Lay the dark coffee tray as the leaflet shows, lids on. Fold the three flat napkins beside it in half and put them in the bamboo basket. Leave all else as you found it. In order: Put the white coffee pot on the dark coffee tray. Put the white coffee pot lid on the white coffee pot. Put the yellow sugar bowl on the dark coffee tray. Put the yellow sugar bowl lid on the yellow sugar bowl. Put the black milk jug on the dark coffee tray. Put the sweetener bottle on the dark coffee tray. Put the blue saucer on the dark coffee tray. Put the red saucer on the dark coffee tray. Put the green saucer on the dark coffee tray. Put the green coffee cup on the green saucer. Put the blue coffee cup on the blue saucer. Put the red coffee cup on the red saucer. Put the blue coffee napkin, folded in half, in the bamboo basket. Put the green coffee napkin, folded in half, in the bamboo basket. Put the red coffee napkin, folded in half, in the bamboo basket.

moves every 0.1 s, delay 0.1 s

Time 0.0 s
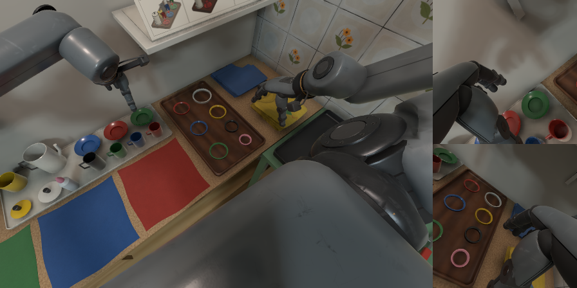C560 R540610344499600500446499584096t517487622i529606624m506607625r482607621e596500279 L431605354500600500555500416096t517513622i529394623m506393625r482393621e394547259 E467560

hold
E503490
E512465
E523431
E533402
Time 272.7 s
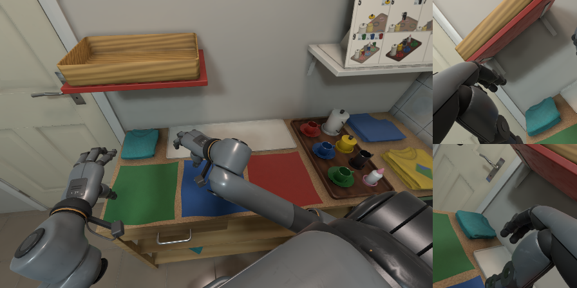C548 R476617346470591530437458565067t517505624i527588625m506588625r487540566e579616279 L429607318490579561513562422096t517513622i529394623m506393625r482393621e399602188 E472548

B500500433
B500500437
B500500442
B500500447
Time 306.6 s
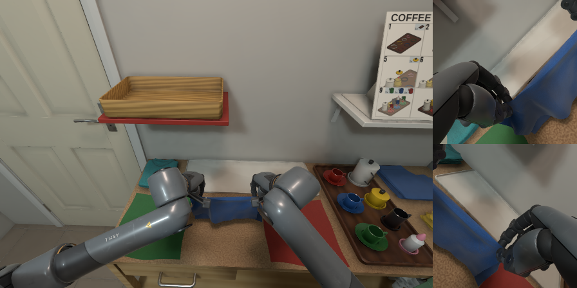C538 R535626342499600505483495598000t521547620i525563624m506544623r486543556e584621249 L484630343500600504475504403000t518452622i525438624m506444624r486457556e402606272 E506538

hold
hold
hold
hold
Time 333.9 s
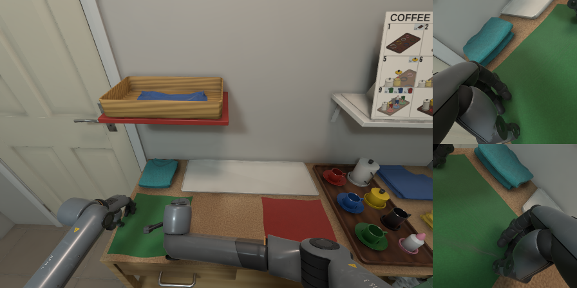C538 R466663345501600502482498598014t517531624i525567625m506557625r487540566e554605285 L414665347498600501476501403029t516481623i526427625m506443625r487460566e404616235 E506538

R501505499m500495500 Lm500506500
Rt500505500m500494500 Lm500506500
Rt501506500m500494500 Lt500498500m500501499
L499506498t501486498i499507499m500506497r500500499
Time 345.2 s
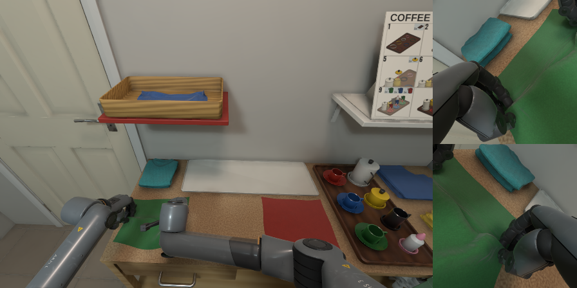C538 R464663346501600502483498599000t518547619i525561623m506561622r487540560e550605285 L416665348498600500476500403000t519463621i524445622m506455621r487460564e404616236 E506538

Rt502514494i499487496m500494498r500501498 Lr500500497
Rr500501498 Lt501483493i499508497m500510495r500500497
Rt503517492i499486495m500493497 Lt502479491i499511496m500511494r500500497
Rt503519491i499485495m500492497r500501499 Lt502478490
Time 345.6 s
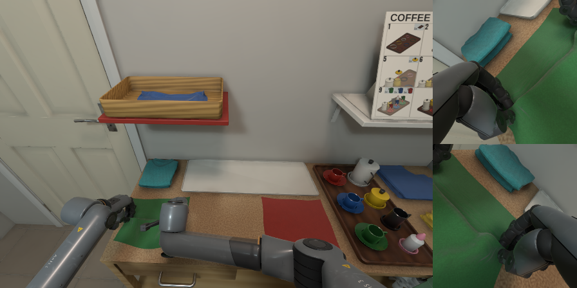C538 R464663346501600502483498599000t518547619i525560624m506559622r487541557e550605285 L415665348498600501476500403000t519462621i524446622m506456622r487460560e404616236 E506538

Ri499484494 L500503500t502477490i499511496m500511493r500499498
R501503500t503519490m500492496r500501499 Li499511496m500511493r500499498
Ri499483494m500491496
Rt503520490 Lt502476489i499512495r500499499
Lr500499499
L499503499i499512495r500499499
Ri499482493m500491496 Lr500499499
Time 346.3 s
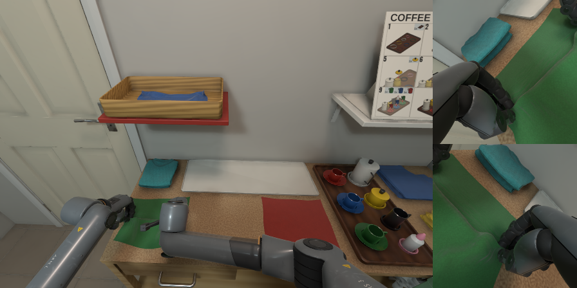C538 R464663346501600502483498599000t518547620i525560625m506558622r486543556e550605285 L415665347498600501476500403000t519462621i524447623m506456622r487458557e404616236 E506538

Rt503521489 L500503500
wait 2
R501501500 L500500500
R501497500500500500500 L500497500500500499500
R501492501 L500492500i499512495
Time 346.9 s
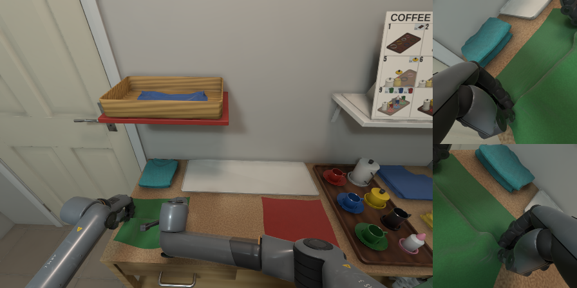C538 R464663346501600502483498599000t517548620i525560625m506558622r486543556e550605285 L416664347498600500476500403000t519461621i524447623m506457622r486458556e404616236 E506538

R501487500 L500487499
R500482500m500491496 L500481499501500499500
R500479500500500501500 L499478500
R500477500 L499476500501500499500
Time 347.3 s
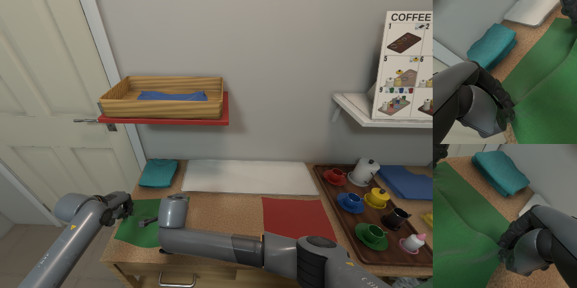C538 R464657346501600502483498599000t517548620i525560625m506557622r486542556e552604285 L416658347499600501476501403000t519460621i524447623m506459621r486458556e403615235 E506538

R500476500 L500475500501500498500
R500476500501500500500 L500476500
R500476501e504493506 L499476500501500499500
R500477500501500500500e504492507 L500475500
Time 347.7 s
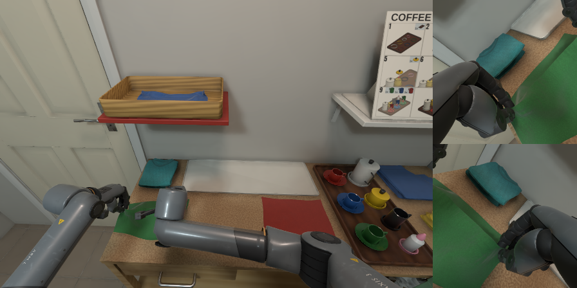C538 R464645346500600503483497599000t517548620i525560625m506557622r486543556e554601288 L415646347501600503476503403000t519460621i524447623m506459621r486458556e400613235 E506538

R500476500501500501500 L500475500501500500500
R500476500501500501500 L500475500502500500500
R501477500501500500500 L499476500
R501477500 L499477499501500499500
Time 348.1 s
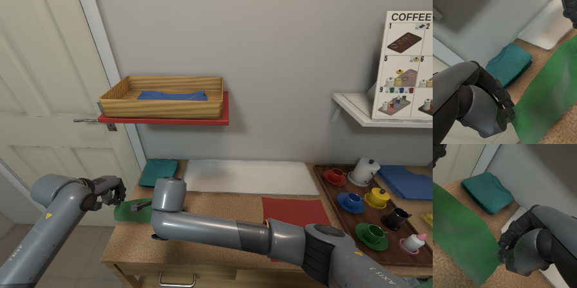C538 R464636346499600505484495599000t517548620i525560625m506557622r486543556e555599289 L415637347501600505476505403000t519460621i524447623m506459621r486458556e398612236 E506538

R500478500501500500500 L500478500
R499483500 L500484500501501500500
R500489500501500500500 L500489500
R500495500 L500494500
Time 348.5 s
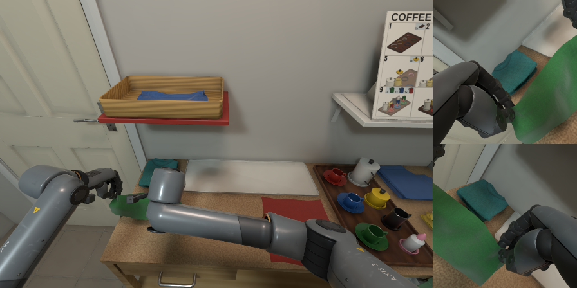C538 R464628346499600506484494598000t517548620i525560625m506557622r486543556e554597291 L415629347502600507475507403000t519460621i524447623m506459621r486458556e396610237 E506538

L500498500
hold
hold
hold
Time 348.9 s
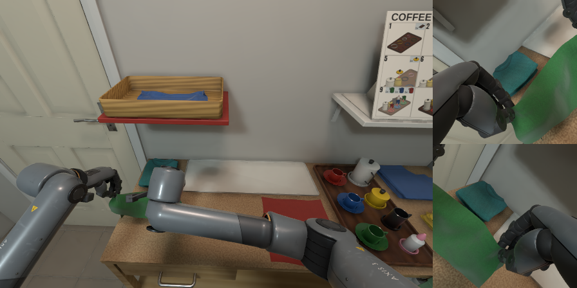C538 R464627346499600506484493598000t517548620i525560625m506557622r486543556e554597291 L415628347502600506475507403000t519460621i524447623m506459621r486458556e396610237 E506538

hold
hold
hold
hold
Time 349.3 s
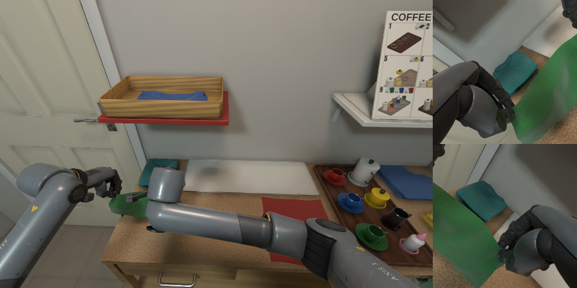C538 R464627346499600506484493598000t517548620i525560625m506557622r486543556e554597291 L415628347502600506475507403000t519460621i524447623m506459621r486458556e396610237 E506538

hold
hold
hold
hold
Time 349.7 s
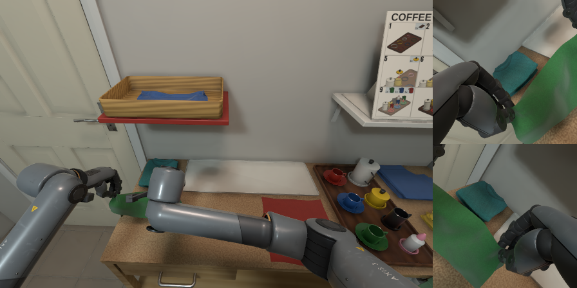C538 R464627346499600506484493598000t517548620i525560625m506557622r486542556e554597291 L415628347502600506475507403000t519460621i524447623m506459621r486458556e396610237 E506538

hold
R501491500502500500500 L502491500501499499500
R503482500503499500500 L503482500503499499500
R505472501504499501500e506491506 L505472501504500499500
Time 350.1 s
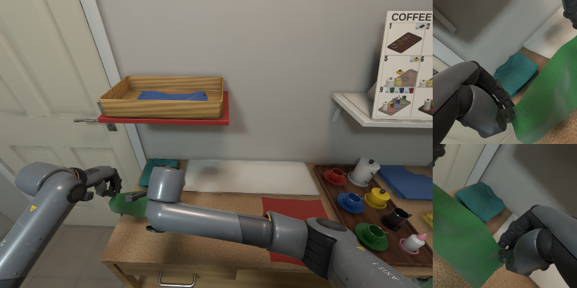C538 R465623346499600509483491598000t517548620i525560625m506557622r486543556e555596291 L416624347503600508476509403000t519460621i524447623m506459621r486458556e396610237 E506538

R507465502505500501500e507489507 L506466502505500499500
R508461503506500501500e507489507 L507461502506500499500
R509459503506500501500e509482511 L508459502506500498500
R510458503506500501500e512475514 L508458503506500498500
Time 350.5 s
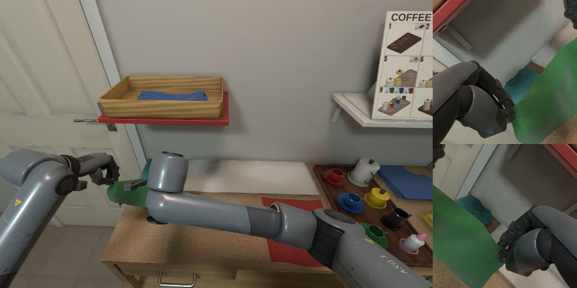C538 R468607347497598517483483597000t517548620i525560625m506557622r486542556e559591295 L419608348505599516476517404000t519460621i524447623m506459621r486458556e395608241 E506538

R510458504506500501500e510478511 L509458504506500499500
R511458504506500501500e508483507 L510458504507500498500
R511459504507500501500 L511459504507500498500
R511458505507500501500 L511459504507500498500
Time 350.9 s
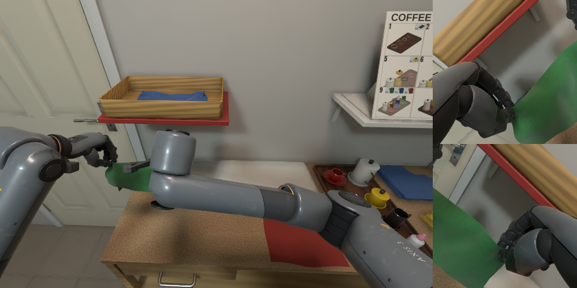C538 R472591349495597525483474595000t517548620i525560625m506557622r486543556e562584298 L423592350507597525477526406000t519460621i524447623m506459621r486458556e393607246 E506538

R511459505507500501500 L511459505507500498500
R511459505507500501500 L511458506507500498500
R511459506506500501500e506483506 L510459506506500499500
R510459507506500501500e505481506 L509459506506500498500
